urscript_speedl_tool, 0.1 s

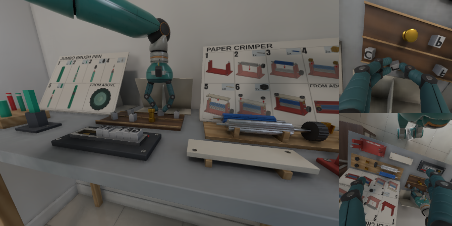R 156 -197 158, 0 100 0, -99 0 -13, 126, tips 0 -75 146, 12 74 147, -12 74 147. L -33 85 402, 0 100 0, -100 0 0, 15, tips 0 16 146, 12 -16 147, -12 -17 146. Base. Camera 926, 0 26 97, 100 0 0

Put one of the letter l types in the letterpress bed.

speedl(in_tool([0.000, 0.000, 0.000, 0.00, 0.00, 0.00]), a=5) # right
rq_move(0) # right
set_thumb([0.000, 0.000, 0.000]) # right
set_index([0.000, 0.000, 0.000]) # right
set_middle([0.000, 0.000, 0.000]) # right
speedl(in_tool([-0.001, 0.001, 0.019, 0.00, 0.00, 0.00]), a=5) # left
rq_move(230) # left
set_thumb([0.000, -0.013, 0.008]) # left
set_index([0.000, 0.019, 0.006]) # left
set_middle([0.000, 0.000, 0.000]) # left
set_base([0.000, 0.000, 0.00])
